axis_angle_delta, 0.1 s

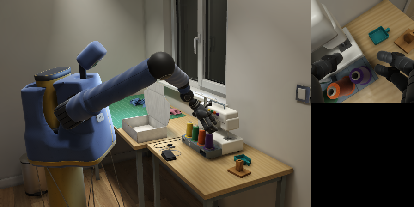R 784 156 203, 59 22 -78, 5 -97 -24, 68, tips 0 -54 177, 15 38 166, -15 36 165. Camera 834 -1647 858, -21 94 -27, 98 21 -4

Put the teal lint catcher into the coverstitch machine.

position: 3.4 -2.0 -2.6; rotation: 0.05 0.82 -0.57 9.6; gripper: 4.9; thumb: 0.0 1.2 -0.9; index: 0.0 -1.1 -0.6; middle: 0.0 -1.0 -0.5
